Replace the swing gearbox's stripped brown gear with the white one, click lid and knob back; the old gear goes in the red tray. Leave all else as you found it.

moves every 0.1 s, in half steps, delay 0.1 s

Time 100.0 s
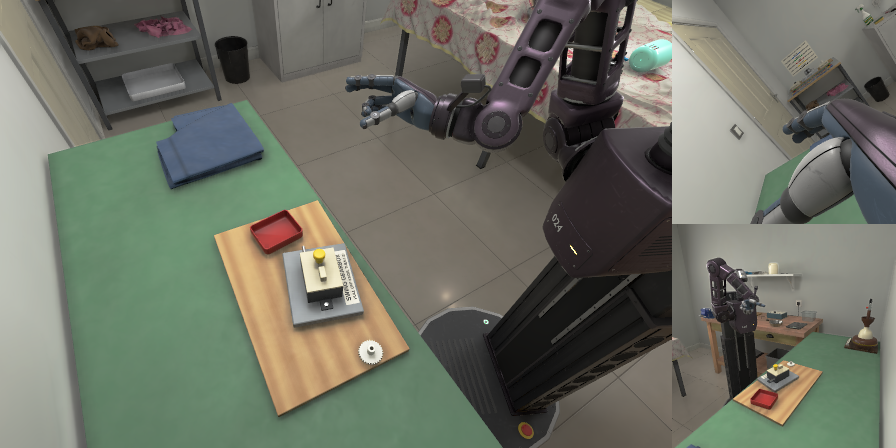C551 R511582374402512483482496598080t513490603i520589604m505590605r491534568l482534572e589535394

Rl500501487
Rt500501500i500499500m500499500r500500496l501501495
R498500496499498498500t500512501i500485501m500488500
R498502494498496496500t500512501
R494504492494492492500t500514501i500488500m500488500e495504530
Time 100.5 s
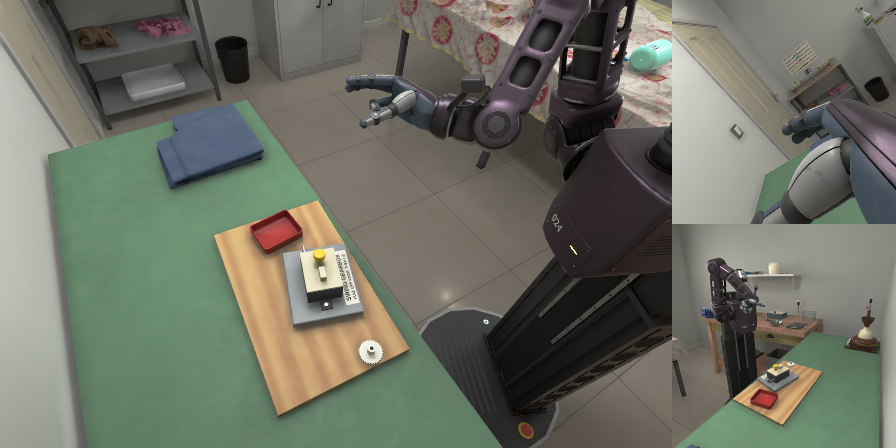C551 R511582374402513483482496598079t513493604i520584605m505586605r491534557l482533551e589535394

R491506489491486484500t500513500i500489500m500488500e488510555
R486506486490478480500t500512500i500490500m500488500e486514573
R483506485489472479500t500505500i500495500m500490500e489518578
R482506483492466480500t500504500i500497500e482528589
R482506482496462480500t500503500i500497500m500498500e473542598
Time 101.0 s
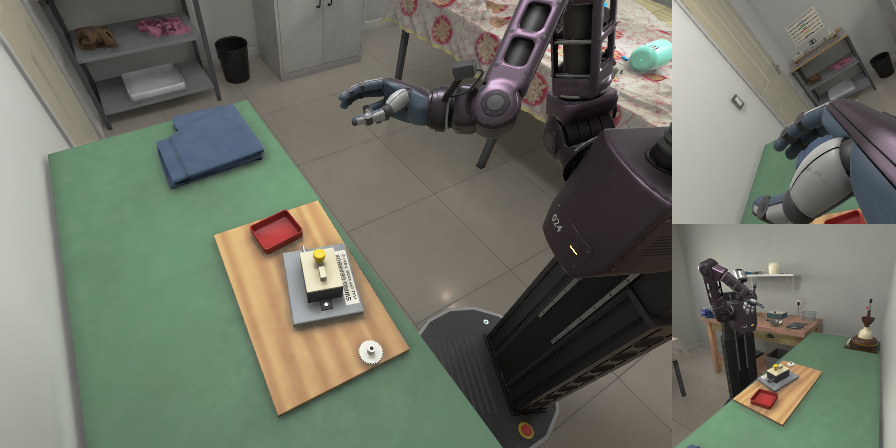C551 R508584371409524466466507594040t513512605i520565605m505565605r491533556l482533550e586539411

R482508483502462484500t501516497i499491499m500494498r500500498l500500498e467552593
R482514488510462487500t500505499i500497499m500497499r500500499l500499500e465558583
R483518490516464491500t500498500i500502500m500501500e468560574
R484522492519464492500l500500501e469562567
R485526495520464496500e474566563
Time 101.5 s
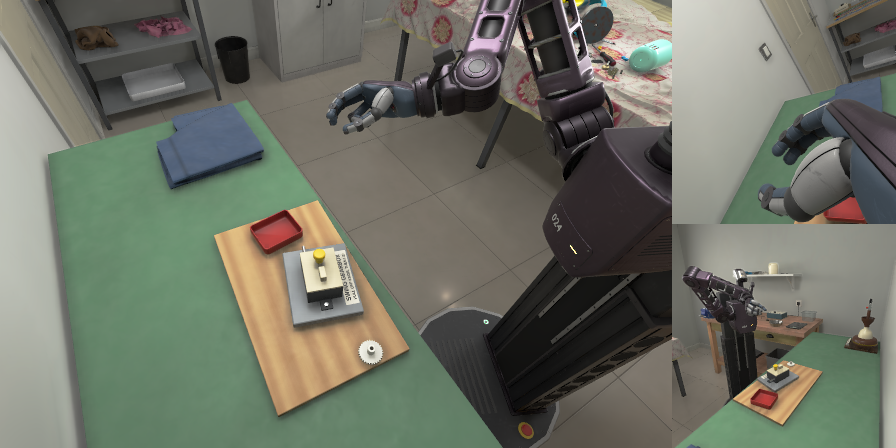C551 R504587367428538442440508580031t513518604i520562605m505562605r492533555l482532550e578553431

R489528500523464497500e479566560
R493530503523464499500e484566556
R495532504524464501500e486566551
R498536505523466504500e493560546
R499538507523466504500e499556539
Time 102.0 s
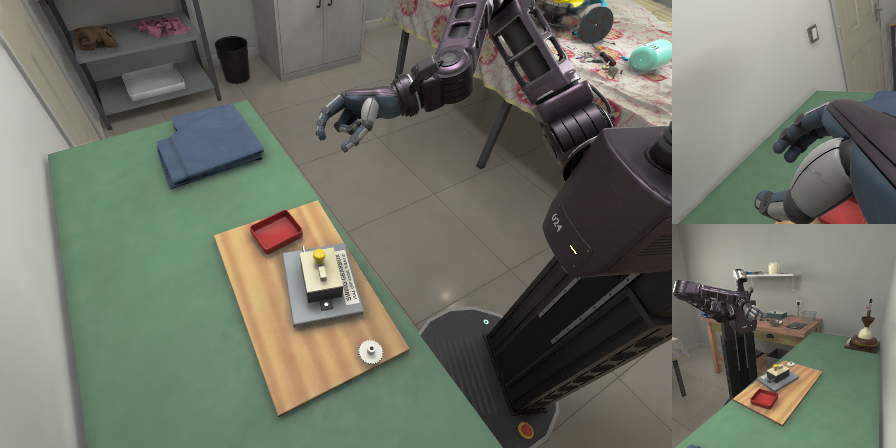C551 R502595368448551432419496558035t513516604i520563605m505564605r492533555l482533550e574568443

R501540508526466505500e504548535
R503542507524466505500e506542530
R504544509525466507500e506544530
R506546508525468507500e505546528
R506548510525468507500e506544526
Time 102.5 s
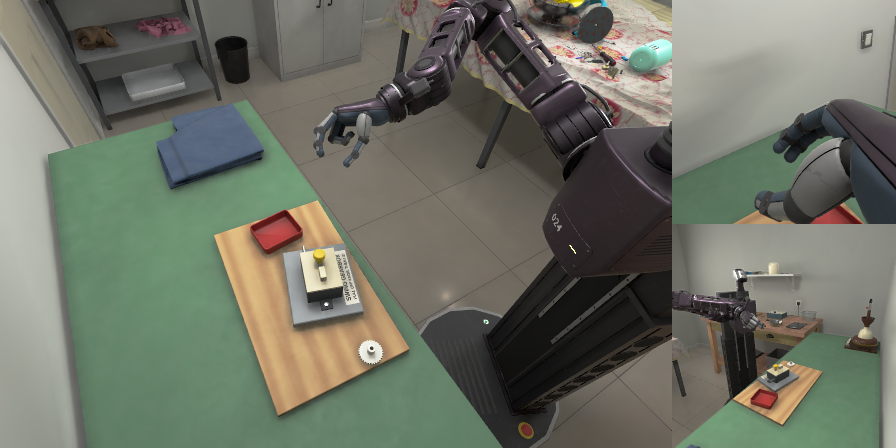C551 R502605370464562431407484534035t513516604i520563605m505564605r492533555l482533550e575577449

R508550510523466510500
R508550510522466511500
R510552509522468512500e506532515
R510552509522468512500e507534517
R510556509523468514500e506534515
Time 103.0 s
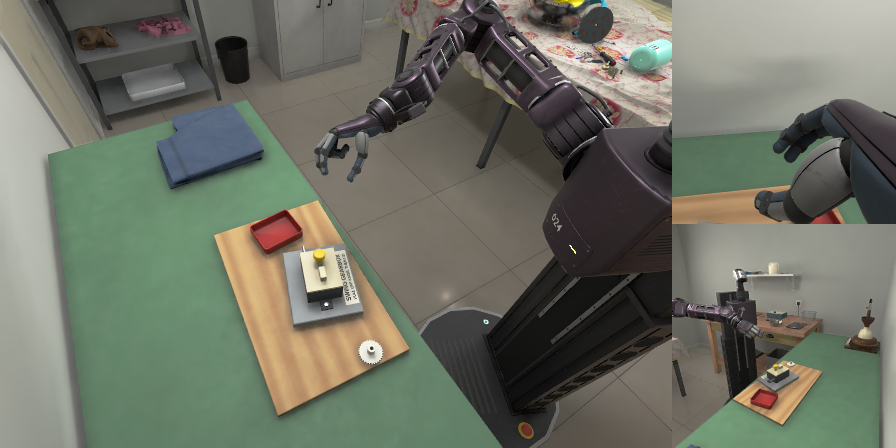C551 R504618373477573436404472503035t513516604i520563605m505564605r492533555l482533550e576585454

R512554508521470515500e504528509
R511550506519472514500e504524509
R509538505515480509500e503518507
R506526504509486507500e502516504
R504514500506492504500
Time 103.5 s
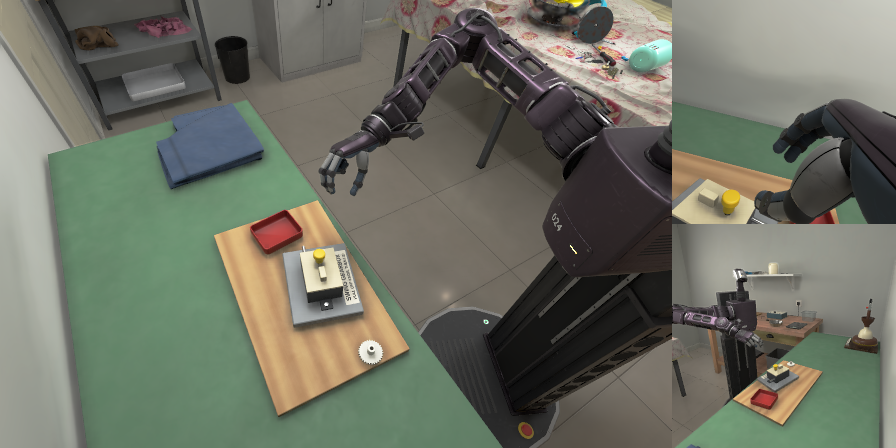C551 R507631376483581444411463474035t513516604i520563605m505564605r492533555l482533550e577593457

hold
hold
hold
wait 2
R503500497
hold
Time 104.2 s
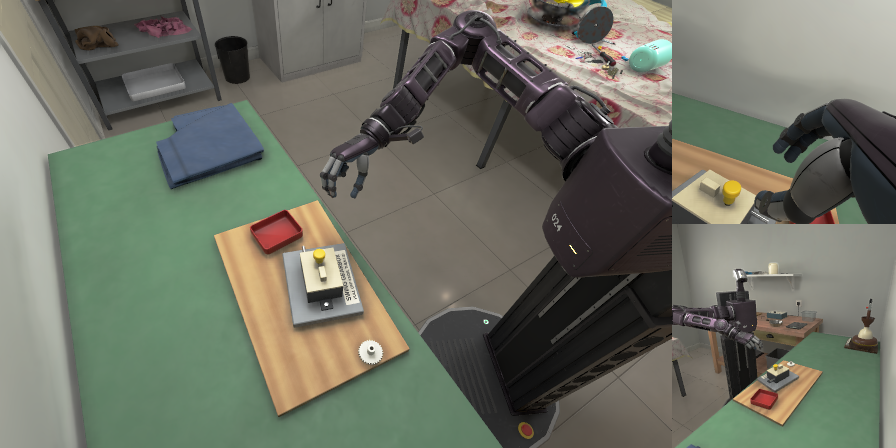C551 R507632376483582445412463471035t513516604i520563605m505564605r492533555l482533550e577593457

hold
R500500496
R498502490504502498500
R493508483507502497500
R485518469514504497500
R476526456521508494500
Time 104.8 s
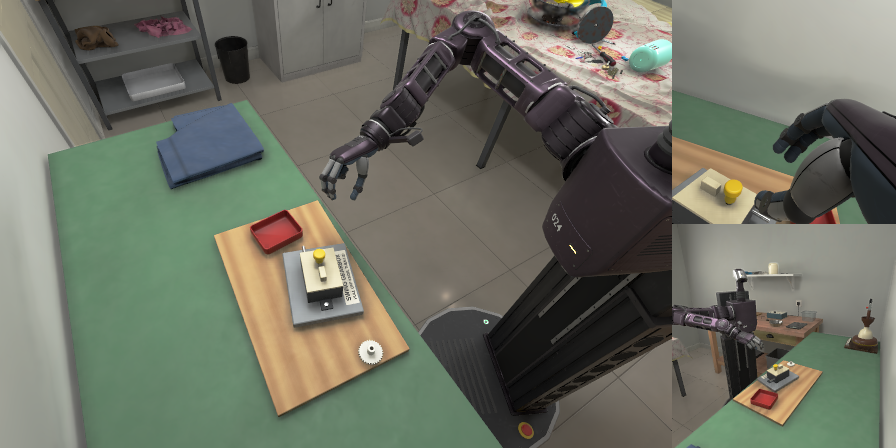C551 R506633374484584448411465471035t513516604i520563605m505564605r492533555l482533550e573592454

R467536445529510490500
R464540439530510488500
R468544444528510489500
R477544453527510491500
R486538471519508494500
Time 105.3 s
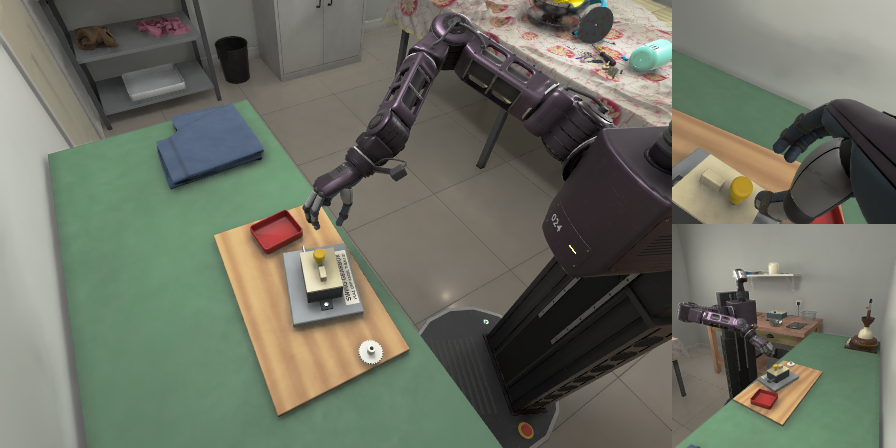C551 R499642363488594467407478472035t513516604i520563605m505564605r492533555l482533550e559589440

R496526484512504497500
R500514496506502498500
hold
R501500497
hold
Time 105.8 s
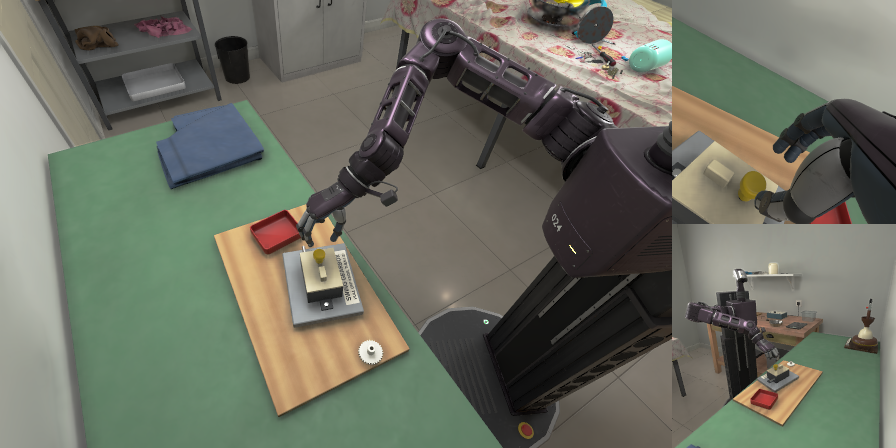C551 R497648360491597477405485474035t513516604i520563605m505564605r492533555l482533550e554588433

hold
R501502497504502500500
R500508494508502499500e493490483
R497518488513504495500e485488467
R496526484519506492500e478488453
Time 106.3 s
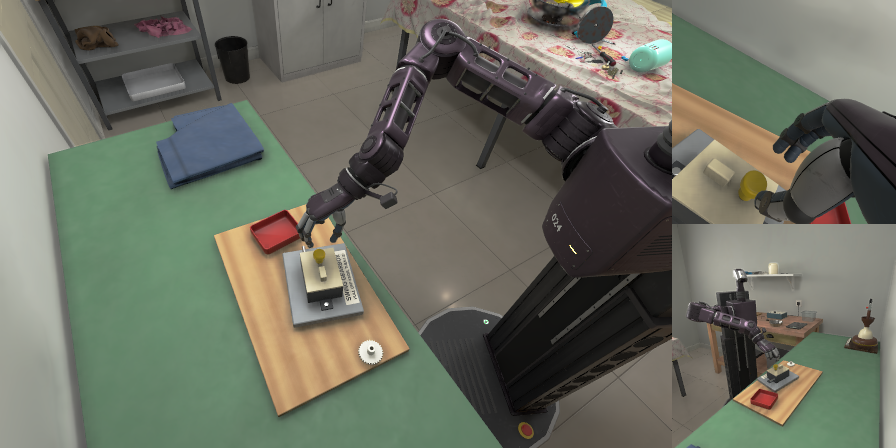C551 R497649359491597479405485474035t513516604i520563605m505564605r492533555l482533550e553588431

R496534484524508490500
R497536488525510492500
R501530491521508494500
R503524497514504497500
R502520499506502498500
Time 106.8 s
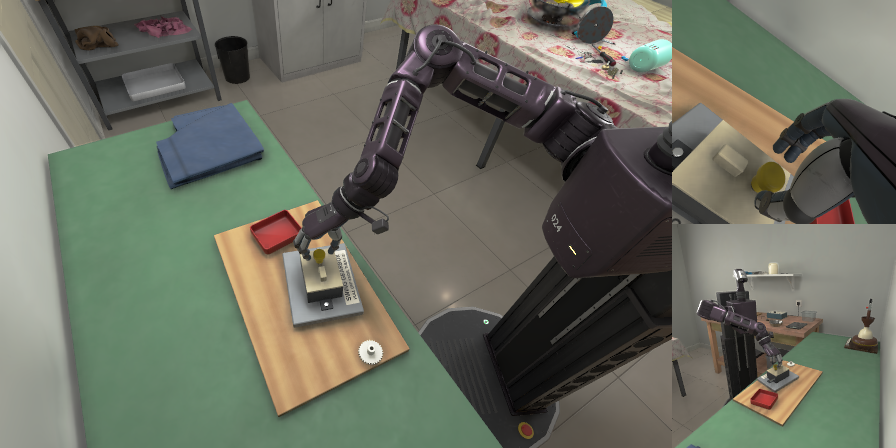C551 R496657357497600497402496478035t513516604i520563605m505564605r492533555l482533550e548586419

R502518499
R501512497
hold
hold
hold
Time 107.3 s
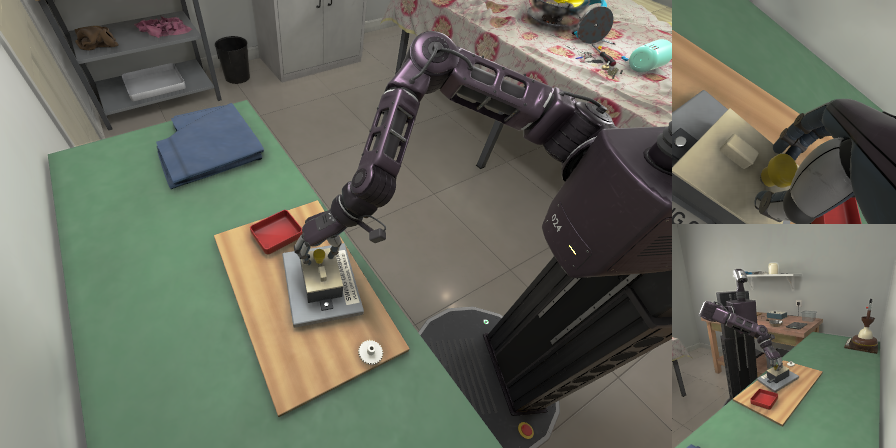C551 R496661357498600499402498479035t513516604i520563605m505564605r492533555l482533550e546588418

hold
hold
R502496499
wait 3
Rt500505500i500495500m500496500
hold
Rt500505500i500495500m500496500
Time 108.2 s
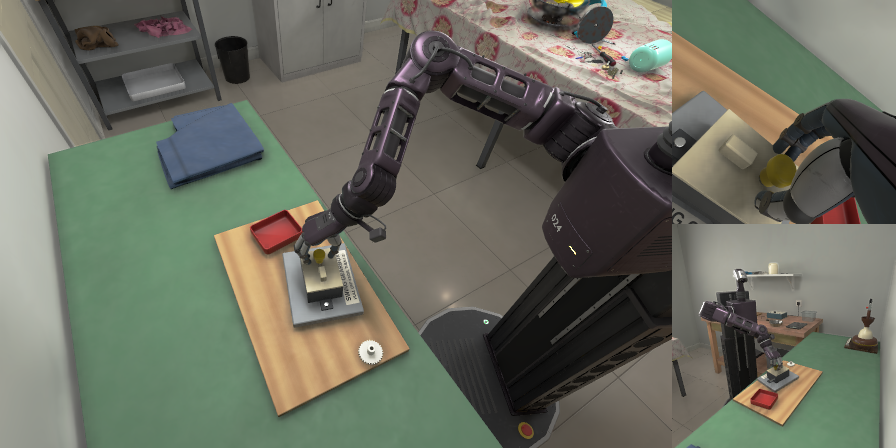C551 R496660357498600499402498479033t513517604i520562605m505563605r492533555l482533550e547588418

Rt500504500i500495500m500496500
Rt500503500i500495500m500496500
Rt500503500i500495500m500496500
Rt500503500i500495500m500496500
Rt500504500i500495500m500496500
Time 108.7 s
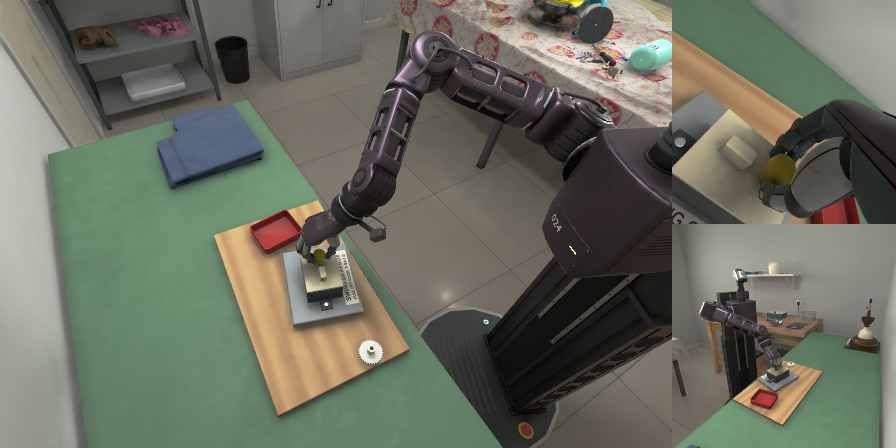C551 R496660357498600499402498479019t513523604i520554605m505556605r492533555l482533550e547588418

Rt500499500i500500499m500496500
Ri500501500m500495500
Rm500495500
Rt500505499i500499500m500499499
Rt501513497i499495498m500498498r500501499l500500498
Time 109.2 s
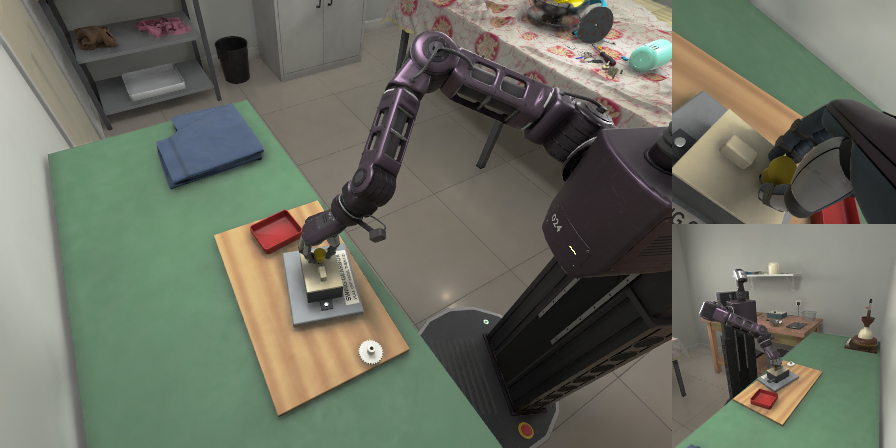C551 R496661357498600499402498479017t513522605i520553606m505550606r492533555l482533550e547588418

Rt501516496i499493498m500496498r500500497
Rt500510498i499495499m500495498l501500498
R504492498t500510497i499495498m500494497r500500498l501501498
R504488498i499494498r500500498
R504488498t500511497i500494498m499492497r500500498l500500498
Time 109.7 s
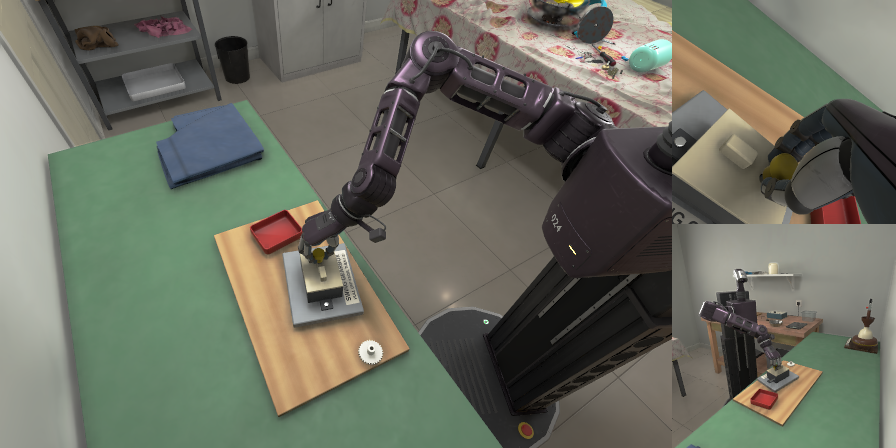C551 R496660357498600499402498479010t513527604i519550605m505551605r492534552l482533548e547588418

Rr500500498l500500498
R501498497
Ri499496499r500500498l500500498
hold
hold
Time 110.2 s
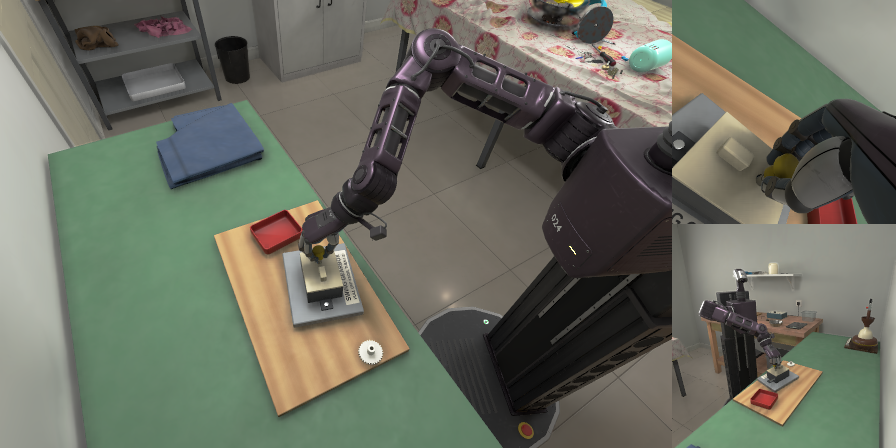C551 R496659357498600499402498479009t513528604i520549604m504550605r492534549l482534544e547587418

R502490499r500501499l500501499
R502480499
R501472513503500501500
R502474532
R501482560503500503500r500501499
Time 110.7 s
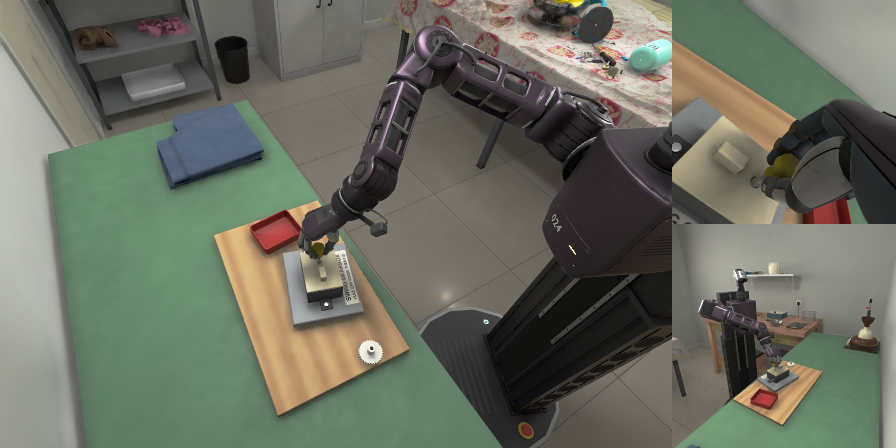C551 R496656358498600500402498479009t513528604i520549605m504550605r492534548l482535543e548585419

R498492585504500505500e531514576
R498506600504500505500e537526584
R499520602504500505500e539544584
R500542580504500505500e530550563
R501566556
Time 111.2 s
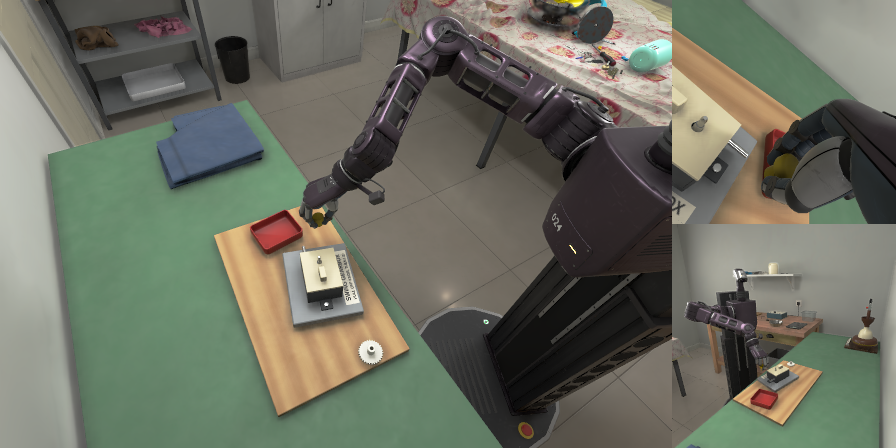C551 R495656378495600502402495479009t513528604i520549605m504550605r492535547l482535543e555589435

R501582528t499510497r499501500
R500588511
R501576502
R502554499
R503534497
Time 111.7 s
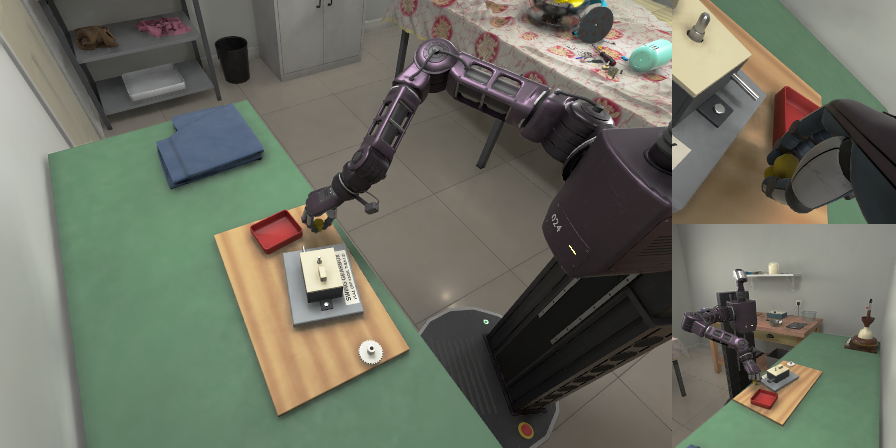C551 R495675387494600504402495479009t513528604i520549605m504551605r491536547l482535543e556603439

R503522497
R501510497
hold
R502500499
hold
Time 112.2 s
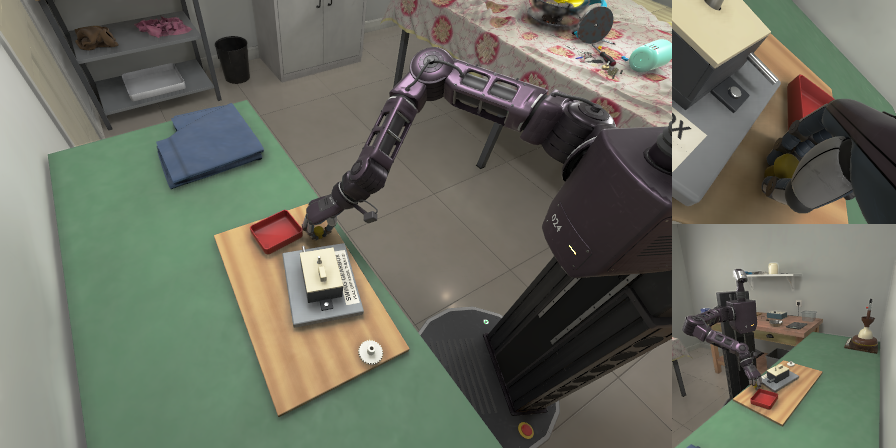C551 R495679386493600504402494479009t513528604i520549605m504550605r491536547l482535543e555605439

hold
Rt499506498i499498499m500495498
Rt500501500i500499500m500499500
Rt500498500i500502500m500502500
Rt500497500i500504500m500504500
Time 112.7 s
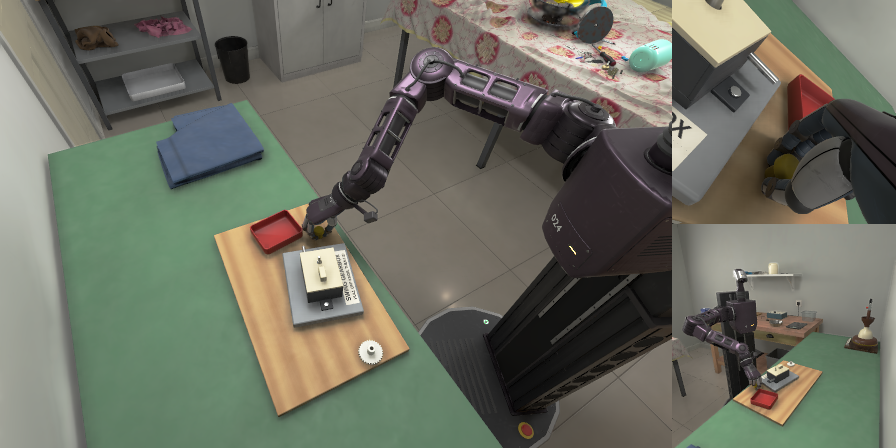C551 R495680386493600504402494479010t513527604i520549605m504551605r491536547l482535543e555605439

Rt500492500i500509500m500508500r500499501l500500501
Rt500490500i500509501m500509500r500499504l500499503
R501498497t500490500m501506500r500499503
Rt500492500i500503500r501498503l501498503
Rr500499504l501499503
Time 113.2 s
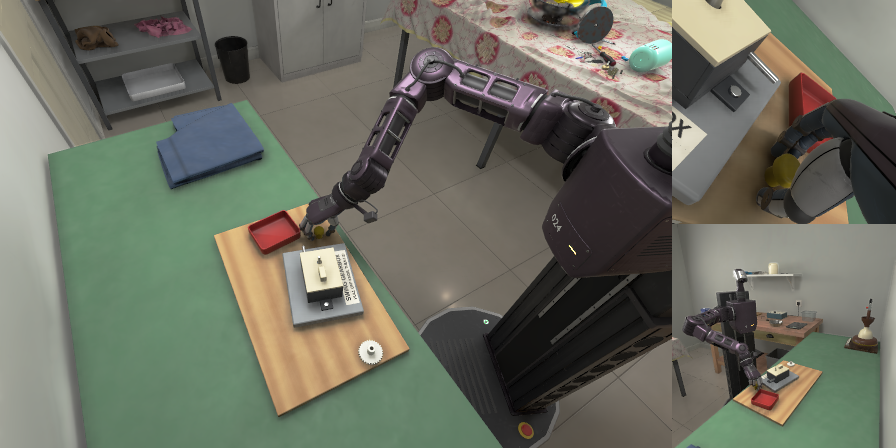C551 R495680386493600504402494479031t513516604i520559605m505561605r491534551l482533546e555605439

Ri500501500l501499502
R502494499r500501503
R502482499t500500501r500500502l500500501
R503460497t500503501
R503432490t500504500l500500501
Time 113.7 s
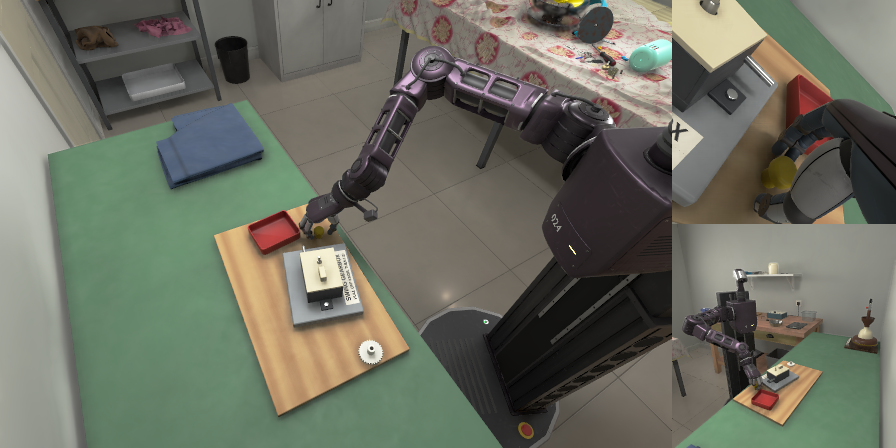C551 R495678386493600504402494479034t513514604i520561605m505561605r492534555l482532549e555604439

R504410477497500499500e506444498
R505402455495500498500t500502500
R506410431492500497500
R510434407489500494500
R510460392486498493500
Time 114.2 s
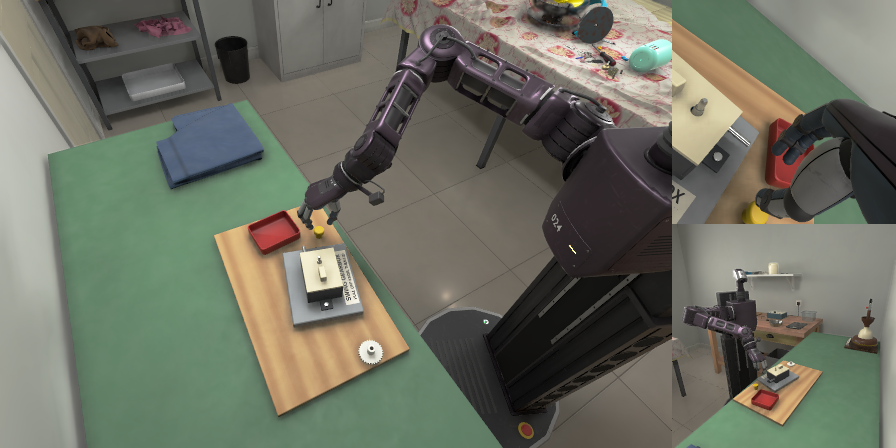C551 R496657376495600500402495479030t513518605i520561605m505561605r491534555l482532550e555593437

R510482386484498492500
R509496390484500493500e466498434
R508508413487500495500
R507518439490500497500
R505532470
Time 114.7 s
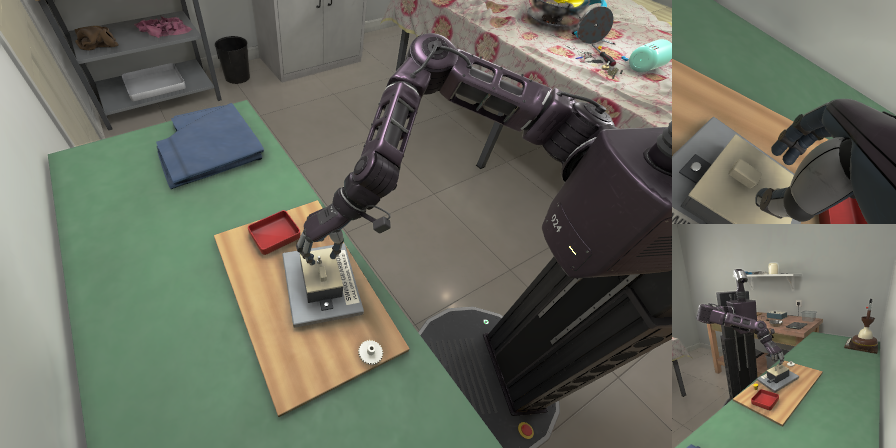C551 R497655352501599488402498479030t513518605i520561605m505561605r491534555l482532550e547591422

R504540488
R501536497
R501524497
R502512499
hold
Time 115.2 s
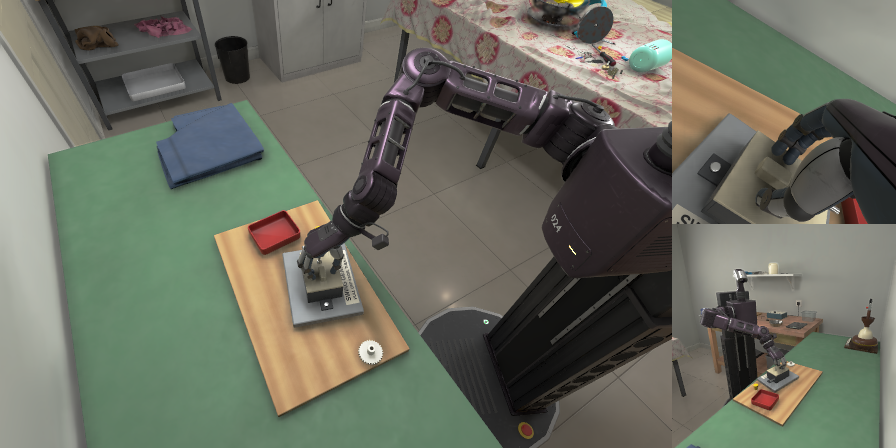C551 R497663349501599486402498479030t513518605i520561605m505561605r491534555l482532550e545596419

hold
hold
Rt500505500i500495500m500495500
hold
Rt500505500i500495500m500495500
Rt500505500i500495500m500495500
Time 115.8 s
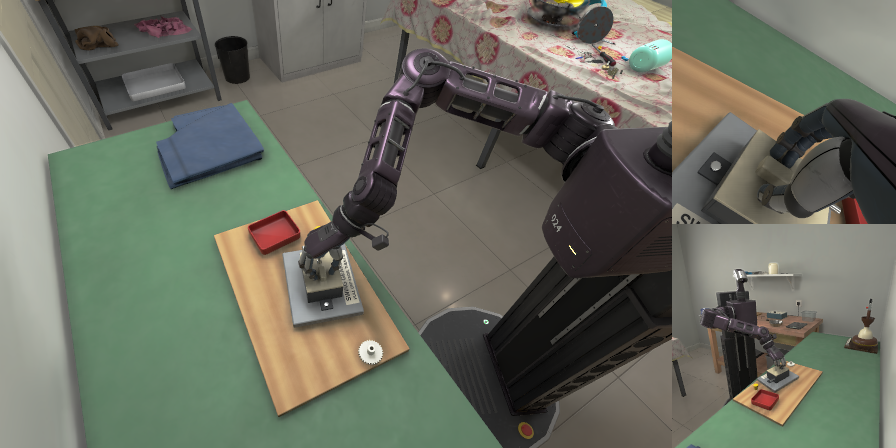C551 R497663349501599486402498479021t513522605i520556605m505556605r491534555l482532550e545597419

Rt500505500i500495500m500495500
Rt500505500i500495500m500495500
Rt500505500i500495500m500495500
Rt500505500i500499500m500499500
Rt500503499i499497499m500498499
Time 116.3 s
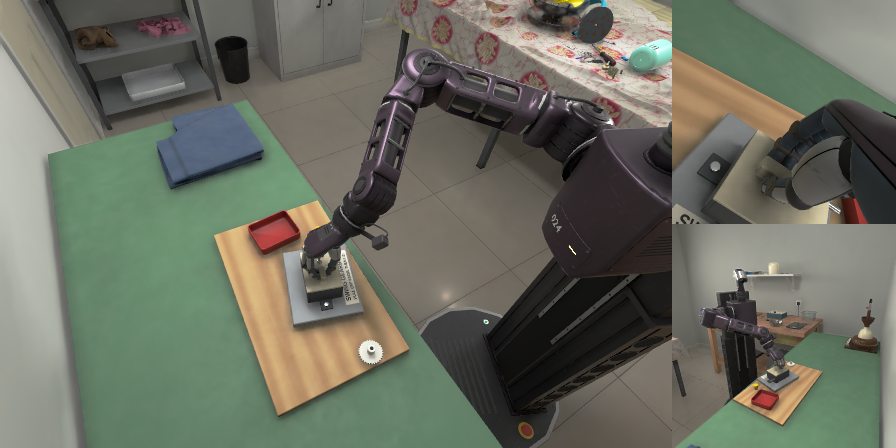C551 R497663349501599486402498479010t513528605i520551606m506551606r491534555l482532550e545596419

Rt501511496i499494498m499495497r500500499l501501499
Rt501518492i498490496m499490495r500500497l501501498
Rt502520491i498488495m499489495
R504496498t502520492l500500498
R504490498i498489496r500500498l500500498
R504482498r500500498
R504474498r500500498l501501498
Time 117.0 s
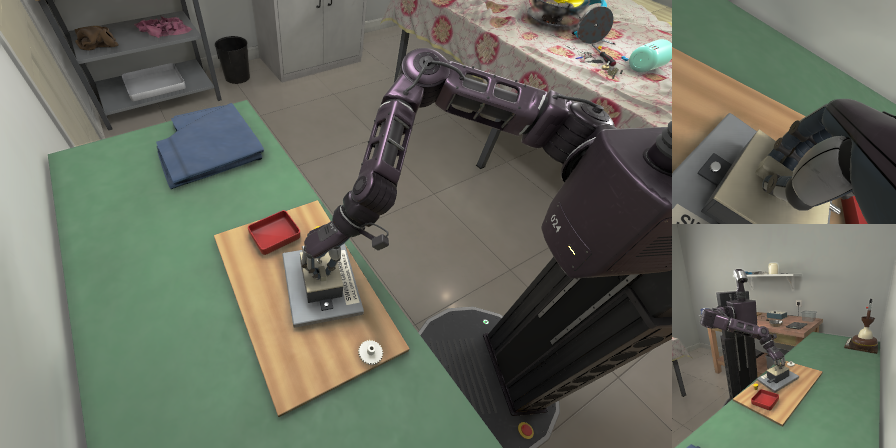C551 R498661349501599486402498479007t513530604i520550605m505550605r492534552l482533546e545596419

R501468497
R501462497r500500498l500500498
R500456494
R499458483
R496466463r500501498l500501499
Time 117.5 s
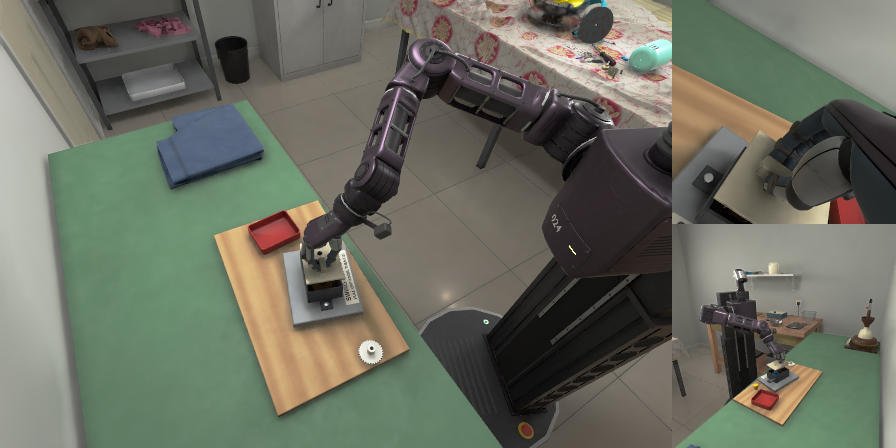C551 R497653349501599486402498479007t513530604i520550605m505550605r492533549l482534544e546592420

R491482435
R487494410
R485502394e479502401
R486510391500500500500
R485524396
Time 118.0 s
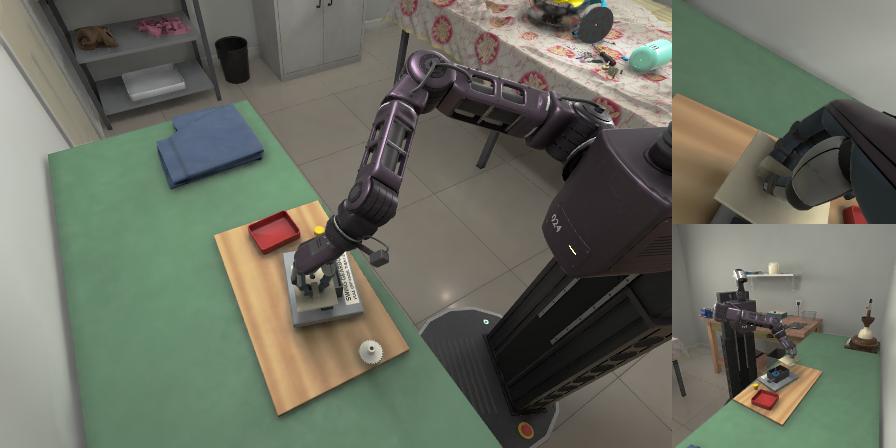C551 R494651330501599487402499479007t513530604i520550605m505550605r492534548l482535543e542590404

R487542406
R490560422
R493574440t501520492r500501499l500501500
R496584463
R498580479
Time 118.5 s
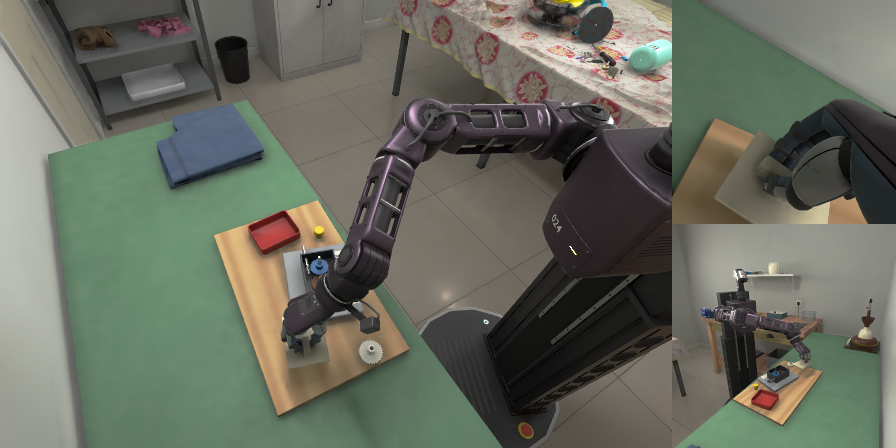C551 R491664310502599487402499479007t513530604i519550605m505550605r492535547l482535543e541600382

R501562491
R501542497
R502526499
R502516499
hold
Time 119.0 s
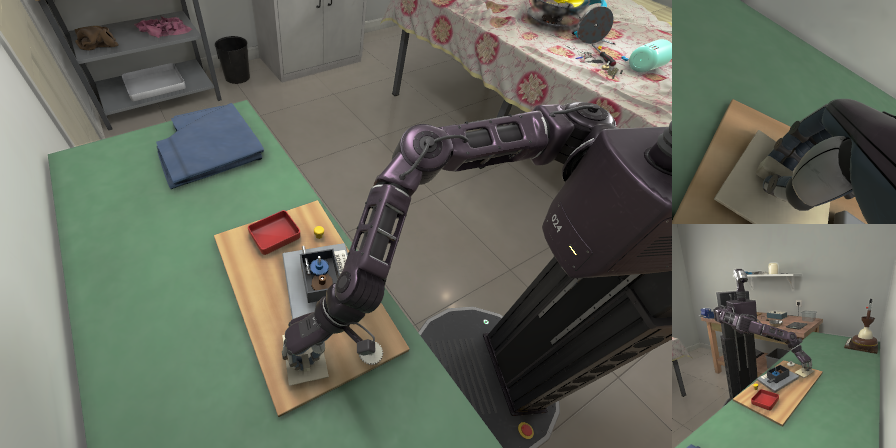C551 R490676309501599486402498479007t512530604i519550605m505550605r492535547l482535543e541610377

hold
Rt502517494i499491497m500492497r500501500
Rt501507498i500496499m500496499
Rt500499500i500501500m500501500r500499500
Rt500497500i499503500m500503500r500499500
Rt500496500i500505500m500505500
Rt500495500i500505500m500505500r500500502l500498502
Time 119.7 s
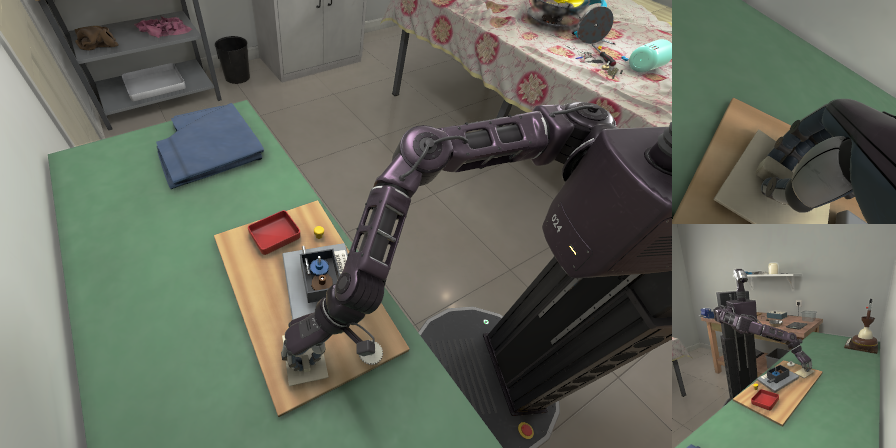C551 R490677309501599487402498479012t512527604i519552605m505552605r492535547l482536543e541610377

Rm500503500r500499503l500499502
Rt500498500i500501500r500499506l500498504
hold
R502490499r500500502l500500502
R502478499r500500503l501500503
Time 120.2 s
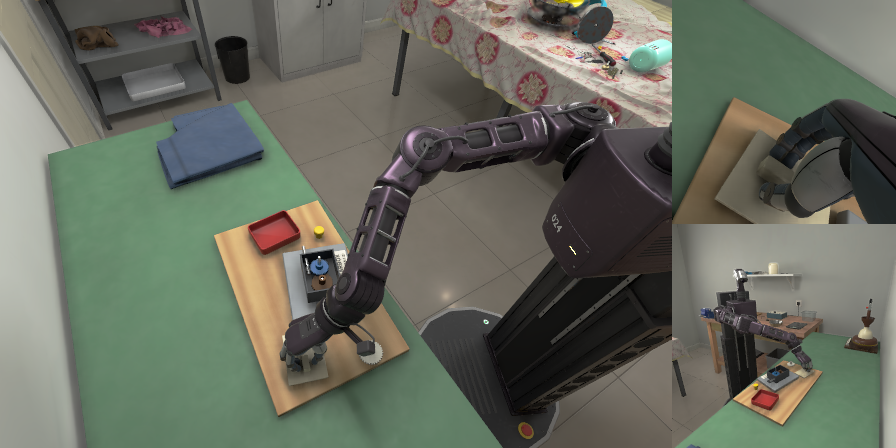C551 R490677309501599487402498479020t512523604i520556605m505556605r492534553l481533547e541610377

R502452504
R501428508m501500500
R504416526503506501500
R509418548505510502500
R511436575507514501500
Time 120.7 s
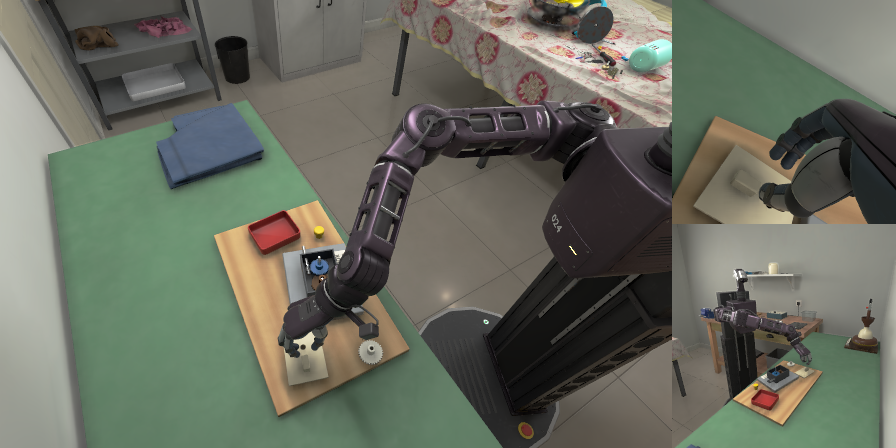C551 R491662312500599488402498482020t512523604i520556605m506556605r492534555l482533550e541602381

R513460594507518501500
R513482607509520501500
R513492611510522503500
R515498611510522503500e512472573
R514500609510520503500
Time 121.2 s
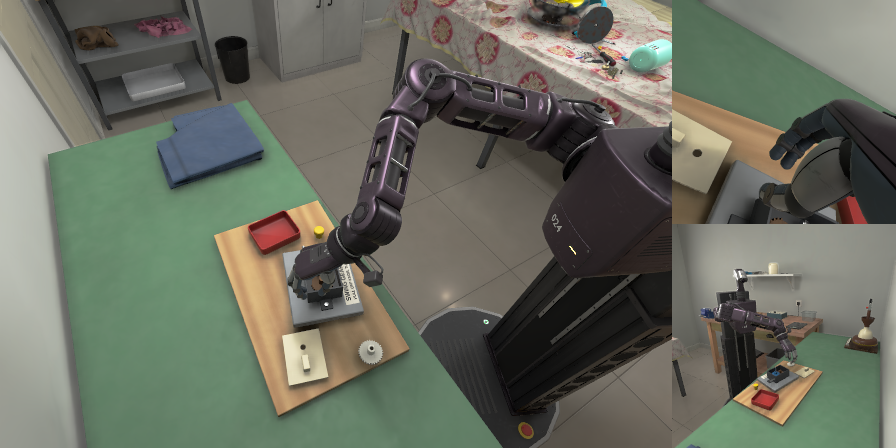C551 R494655339496600495400496499020t512523604i520556605m506556605r492534555l482533550e542590402

R513502596510518503500
R512506582509516501500
R509518553504510500500
R507536527504506500500
R503544507
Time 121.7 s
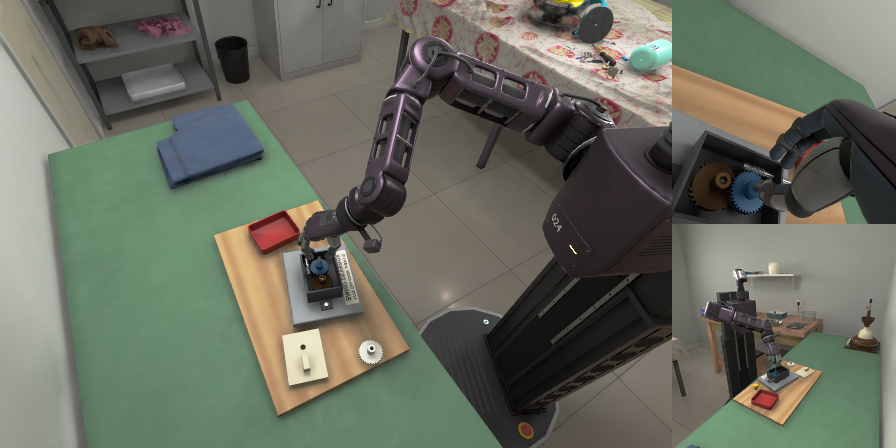C551 R496657357495600500401495509020t512523604i520556605m506556605r492534555l482533550e545588413

R502546499
R502538499500500500500
R502528499
R502514499
hold
